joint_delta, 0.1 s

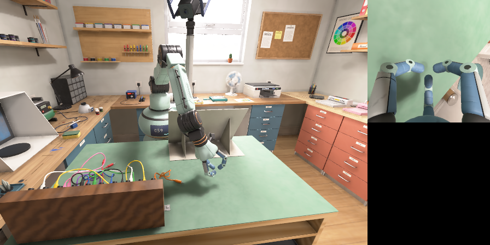R joints -11 50 81 41 41 -42, 590 230 888, 7 46 -88, 92 31 24, 20, tips 0 -18 132, 15 9 133, -16 9 133. Torso joints 307. Base. Camera 1140 12 1339, -92 13 -38, 13 99 1

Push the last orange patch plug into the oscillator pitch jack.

R531490531533489471501t500500501i500501500m500500500 B500500500
